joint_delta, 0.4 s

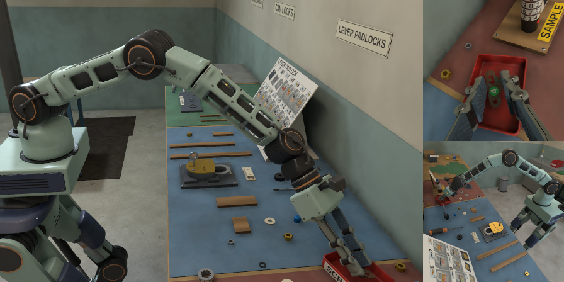R joints 27 61 6 66 -66 24 -101, 738 -406 47, 46 -54 -70, -76 -65 0, 26. Torso joints 363. Base. Camera 362 -940 590, 11 90 -43, 99 -12 1

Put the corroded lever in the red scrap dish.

R492518484495489487522496 B500500500
